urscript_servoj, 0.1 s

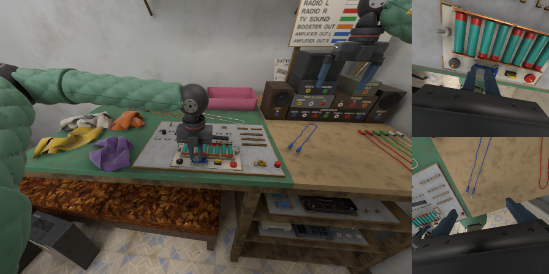R joints 100 52 -70 102 -78 115 -126, 727 -306 1087, 0 0 -100, 0 -100 0, 110. L joints 107 49 -99 134 101 -85 91, 534 135 867, 0 0 -100, 12 -99 0, 19. Torso joints 455. Base. Camera 147 17 1232, 80 17 -57, 21 -98 0
servoj([1.7441, 0.9042, -1.2245, 1.7779, -1.3552, 2.0121, -2.2015]) # right
rq_move(0) # right
servoj([1.8697, 0.8585, -1.7192, 2.3473, 1.7547, -1.4904, 1.5863]) # left
rq_move(211) # left
set_torso([0.455])
set_base([0.000, 0.000, 0.0000])

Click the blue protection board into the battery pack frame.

servoj([1.8701, 0.8595, -1.7196, 2.3484, 1.7554, -1.4913, 1.5947]) # left
rq_move(255) # left
set_base([0.000, 0.000, 0.0002])
